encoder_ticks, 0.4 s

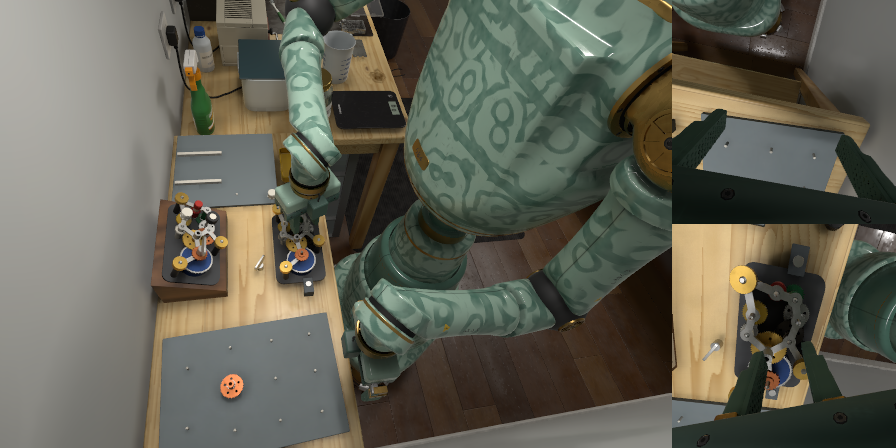R joints 59 12 -95 93 85 -97 5, 343 1 98, 1 1 -100, -94 -33 -1, 36. L joints -7 7 2 118 61 -140 51, 298 277 92, 0 1 -100, 9 100 1, 110. Torso joints 462. Base. Camera 449 394 731, -22 -50 -84, -97 23 12
2716,2187,969,3107,3012,949,2109,36,1973,2130,2068,3395,2746,454,2623,110,462,0,0,2048

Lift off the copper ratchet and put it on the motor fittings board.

2703,2076,993,2962,3013,949,2389,36,1973,2129,2068,3395,2746,454,2623,110,462,0,0,2048
